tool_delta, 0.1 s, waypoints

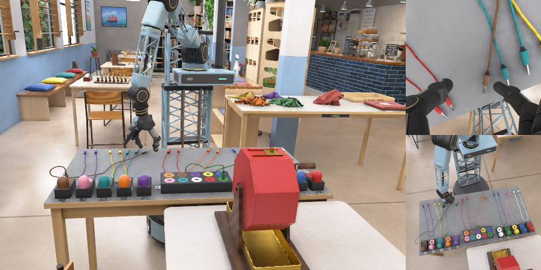R -260 562 1533, 13 98 13, -86 5 51, 74, tips 0 -50 176, 30 125 157, 0 48 178, -30 125 157. Base. Camera 614, 1 31 95, 100 -4 0

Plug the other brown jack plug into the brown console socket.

R505497525500501500499t500500500i500500500m500501500r500500500 B500500500
